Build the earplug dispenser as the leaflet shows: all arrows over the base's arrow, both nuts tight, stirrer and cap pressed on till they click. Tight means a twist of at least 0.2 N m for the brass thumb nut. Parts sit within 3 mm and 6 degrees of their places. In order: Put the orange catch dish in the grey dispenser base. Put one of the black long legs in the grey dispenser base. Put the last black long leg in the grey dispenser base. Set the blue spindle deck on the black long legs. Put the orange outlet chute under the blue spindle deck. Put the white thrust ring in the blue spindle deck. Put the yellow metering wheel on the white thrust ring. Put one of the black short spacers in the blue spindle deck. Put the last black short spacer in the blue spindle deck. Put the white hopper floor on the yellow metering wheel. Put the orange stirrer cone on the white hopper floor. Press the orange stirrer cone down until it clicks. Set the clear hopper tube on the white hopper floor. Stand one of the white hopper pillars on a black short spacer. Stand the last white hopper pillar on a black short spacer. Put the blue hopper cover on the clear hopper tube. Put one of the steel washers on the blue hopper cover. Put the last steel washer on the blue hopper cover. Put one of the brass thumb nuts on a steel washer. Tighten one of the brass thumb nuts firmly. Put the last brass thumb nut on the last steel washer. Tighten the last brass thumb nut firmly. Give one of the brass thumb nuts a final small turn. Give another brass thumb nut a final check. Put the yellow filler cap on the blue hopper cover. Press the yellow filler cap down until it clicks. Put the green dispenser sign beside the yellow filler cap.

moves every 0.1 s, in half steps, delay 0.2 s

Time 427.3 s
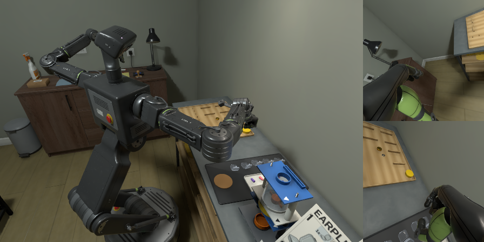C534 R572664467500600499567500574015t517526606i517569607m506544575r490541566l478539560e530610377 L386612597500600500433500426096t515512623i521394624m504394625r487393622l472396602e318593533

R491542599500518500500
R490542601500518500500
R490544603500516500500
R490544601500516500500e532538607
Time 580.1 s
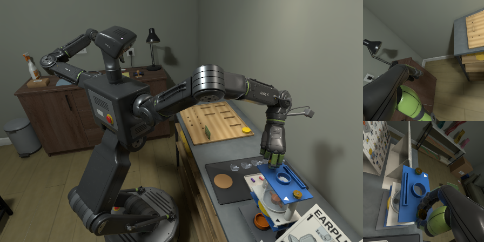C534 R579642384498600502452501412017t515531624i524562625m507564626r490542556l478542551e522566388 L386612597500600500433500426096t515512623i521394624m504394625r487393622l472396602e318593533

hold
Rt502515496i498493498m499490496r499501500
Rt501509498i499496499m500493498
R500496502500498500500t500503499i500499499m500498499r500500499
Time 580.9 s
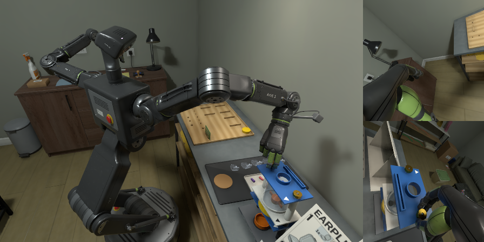C534 R579641384497600502455501411022t515528624i524564625m507566627r491542556l478542551e523567389 L386612597500600500433500426096t515512623i521394624m504394625r487393622l472396602e318593533

R500498502502416498500t500495500m500505499r499499506l500499503
R498496500502402498500t500498500m500502499l501498506e434474464
R498496500502402496500r500499504l500499503
R498498502502402496500m500499500r500500502
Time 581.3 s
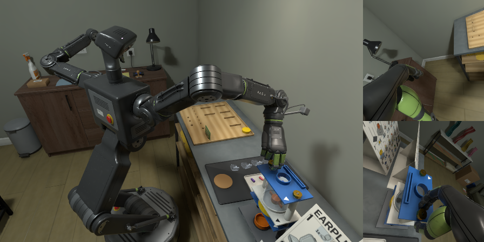C534 R578641384497600503514503401033t515523624i524571625m507572626r490541561l478540555e513562383 L386612597500600500433500426096t515512623i521394624m504394625r487393622l472396602e318593533

R500498502500402498500r500500502l500500502
R500500500500402498500r500500502e427510451
R500500500502402498500r500500502
R500498502502408498500r500500502l501500502
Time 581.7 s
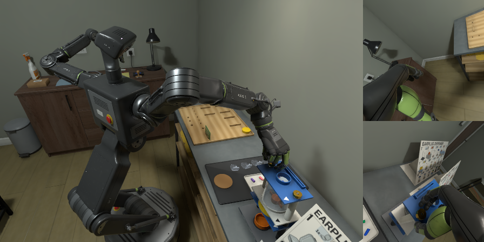C534 R578641385497600502571504430033t515523624i524571625m507571626r490541563l478540557e497563372 L386612597500600500433500426096t515512623i521394624m504394625r487393622l472396602e318593533

R500498502502416498500r500500502
R502500500502420496500
R502500500502422496500
R502500500500422498500
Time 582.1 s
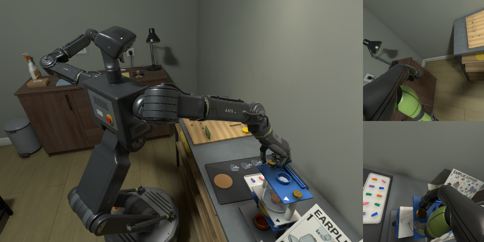C534 R578641385498600503600502495032t515523624i524571625m507571626r490541566l479540559e486572362 L386612597500600500433500426096t515512623i521394624m504394625r487393622l472396602e318593533

R502500500500420498500
R502500500502416498500
R502500500502412498500
R502500502500406498500
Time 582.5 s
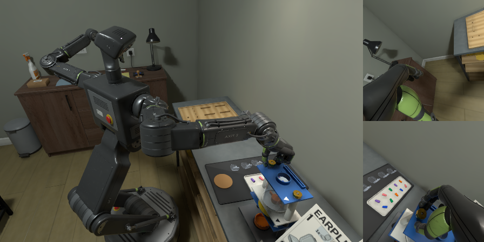C534 R578641385498600503589501545032t515523624i524571625m507571626r490541566l479540559e486591354 L386612597500600500433500426096t515512623i521394624m504394625r487393622l472396602e319593533

R502498502500400498500
R502498502500400498500
R502498500500400496500
R500500500502400496500
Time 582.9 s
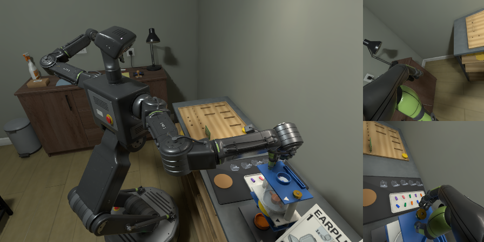C534 R579641385498600503529498596032t515523624i524571625m507571626r490541566l479540559e501604356 L386612597500600500433500426096t515512623i521394624m504394625r487393622l472396602e319593533

R500500502500426500500
R500500502498466500500
hold
hold
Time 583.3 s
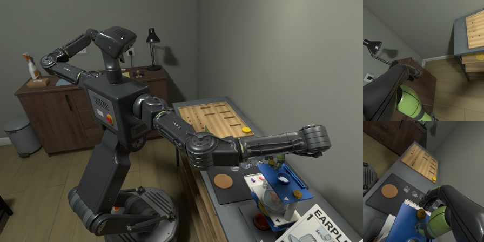C534 R579641385498600503486496599032t515523624i524571625m507571626r490541566l479540559e515606363 L386612597500600500433500426096t515512623i521394624m504394625r487393622l472396602e318593533

hold
hold
R502498504500504502500t500505500i500495500m500494500
R500498504500510502500
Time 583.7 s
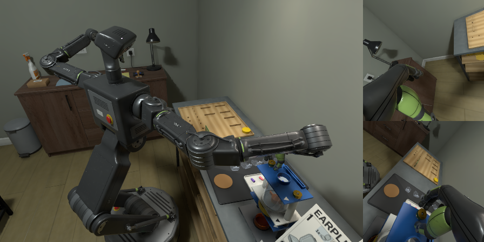C534 R578641384498600503486497599032t515523624i524571625m507571626r490541566l479540559e515606363 L386612597500600500433500426096t515512623i521394624m504394625r487393622l472396602e318593533

R500500502498520500500i500495500m500494500
R500500500498532500500t500504500i500495500m500494500
R500498502498562502500t500504500i500495500m500494500
R498498502498594502500t500504500i500497500m500499499
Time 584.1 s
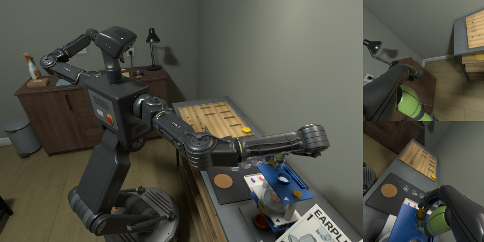C534 R579641385497600502506498600021t515529624i524565626m507564626r490541566l479540559e511605361 L386612597500600500433500426096t515512623i521394624m504394625r487393622l472396602e318593533

R496498500498608502500t501504499i499498499m500497498
R496498500498608502500t502511497i499496498m499494497r500500498l500500498
R500498502498602502500t503517494i498492497m499488495r500500497
R502498502498596502500i498491498m499487495l501500497
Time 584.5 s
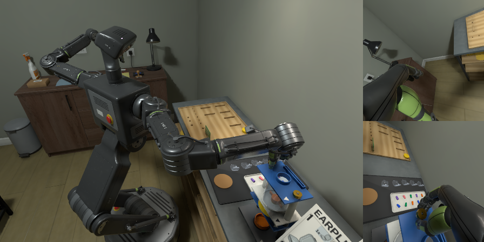C534 R578641385497600502567500574019t515531624i524564625m507565626r490541566l479540559e492600354 L386612596500600500433500426096t515512623i521394624m504394625r487393622l472396602e318593533

R502498502498590500500t502516495i498491498m499487495r500500497e462402520
R500496502498584500500r500500497l501501498
R500496500498578500500l500500498
R500498500498578502500r500500497l500500498
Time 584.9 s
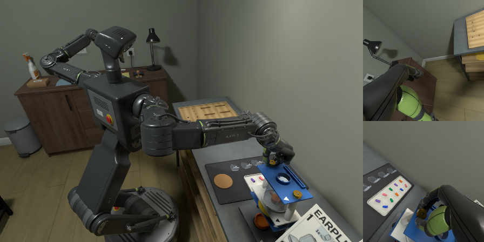C534 R578642385497600503599502516017t516531624i523562625m506564626r490541562l479540556e484580357 L386612597500600500433500426096t515512623i521394624m504394625r487393622l472396602e318593533

R500498500498578502500e527430550
R500498500496580502500t500517494r500501497l500501498
R500498500496592502500
R500498500496600504500
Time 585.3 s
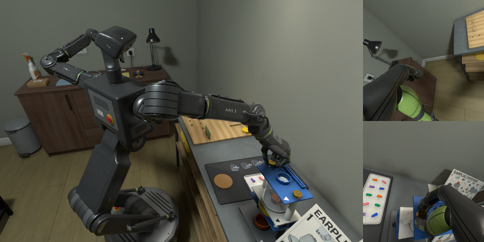C534 R578642385498600503591504459017t516531624i523562625m506563626r490541559l479540554e490565368 L386612597500600500433500426096t515512623i521394624m504394625r487393622l472396602e318593533

R500498500498578502500r499501498l500501498
R500498500498552502500
R498496500498540502500t499514496i499494498m500490497
R498498500498538502500t498511497i500495498m500492497r500501499
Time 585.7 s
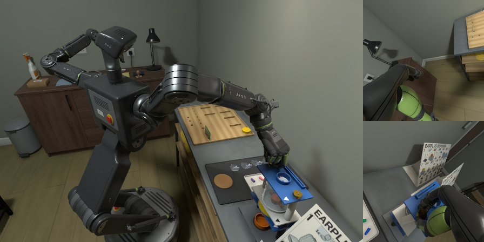C534 R578642385498600503555503416017t515531624i523562625m506563626r490542557l478542552e501560377 L386612597500600500433500426096t515512623i521394624m504394625r487393622l472396602e318593533

R498498500500536502500t499513496m500491496
R500498502500540502500t499516495i499494498m500490496
R500498502498566502500t500518494i498493498m500489495
R500496500498592504500t500515495i499495498m500490496
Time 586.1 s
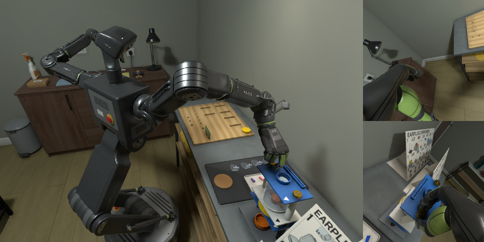C534 R579642384498600503528503404017t514530624i524562625m506563626r490543556l478542551e508560381 L386612597500600500433500426096t515512623i521394624m504394625r487393622l472396602e318593533

R500498502498604504500t500513496i499496499m500491497
R500498502498600502500t500515495i499495498m499491496
R498496502500564502500t501517495m499489496
Ri499494498m499488495
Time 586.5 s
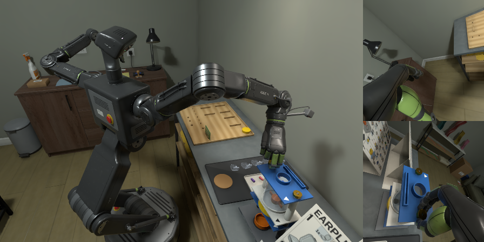C534 R579642384498600502458501409017t514530624i524562625m507564626r490543556l478542551e522566389 L386612597500600500433500426096t515512623i521394624m504394625r487393622l472396602e318593533

R498496502500502500500t501514496i499495499m500489496
Rt501513496i499496499m500490496
Rt501510497i499497499m499492497
R498498502500498500500t500504499i500499499m499497499
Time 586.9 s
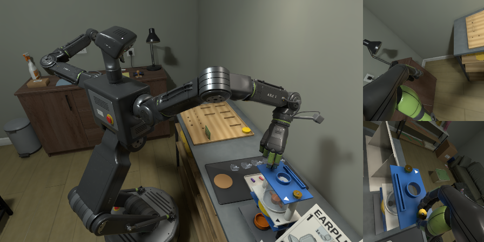C534 R579642384497600502449501414017t514530624i524562625m507564626r490543556l478542551e523567390 L386612597500600500433500426096t515512623i521394624m504394625r487393622l472396602e318593533

R498496502500496500500t500499500i500501500m500501500
R498496502500488500500t500497500i500503500m500503500
R498496502500476498500t500495500i500505500m500505500
R498498502502446498500t500494500i500507500m500507499r500500503l501498502e466476485
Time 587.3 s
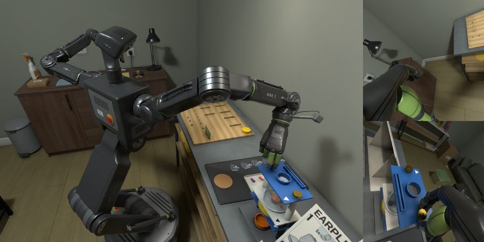C534 R579642384497600502453501412021t514528624i524564625m507565626r490543556l478542551e523566389 L386612597500600500433500426096t515512623i521394624m504394625r487393622l472396602e318593533

R498498502502416498500m500505499r500499504l501498505
R498498500502402498500t501498500m500502499r500498507l500499504
R498498502502402498500r500499504l500499503
R500498502502402496500r500500504l500500502e425490455
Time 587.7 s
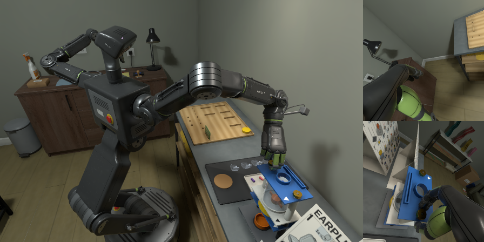C534 R578641385497600503515503401033t515523624i524570625m506571625r490541561l478540555e513561384 L386612597500600500433500426096t515512623i521394624m504394625r487393622l472396602e318593533

R500498500502402496500r500500502
R500498500502402498500r500500502l500500502
R500498502502404498500r500500502
R500500502502410498500r500500502l500500502
